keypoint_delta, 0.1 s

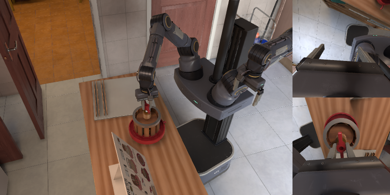R -2 1013 981, 0 100 0, -96 0 -29, 29. L 446 829 872, -1 100 0, -52 0 86, 110. Base. Camera 1233, 0 69 72, 100 0 0

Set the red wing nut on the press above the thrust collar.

R500505499473500493527500509 L500500500 B500500500
